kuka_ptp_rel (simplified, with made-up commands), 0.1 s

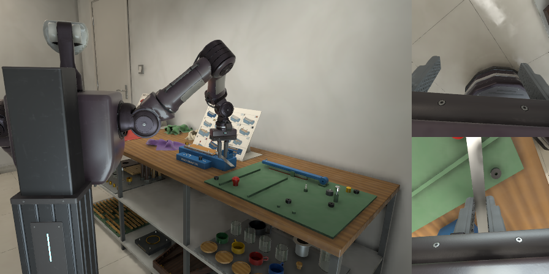R joints 5 133 -28 112 -55 32 -84, 339 -515 874, 0 0 -100, -22 98 0, 15. L joints 23 -5 7 77 -37 -103 32, 554 185 648, 0 0 -100, 0 -100 0, 110. Torso joints 578. Base. Camera -820 -362 1237, 97 -6 -23, -6 -100 2

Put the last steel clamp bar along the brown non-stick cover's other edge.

R: PTP_REL {A1 -0.01, A2 -0.02, A3 0.14, A4 0.13, A5 -0.04, A6 -0.05, A7 0.16}
R: GRIP(9.7)
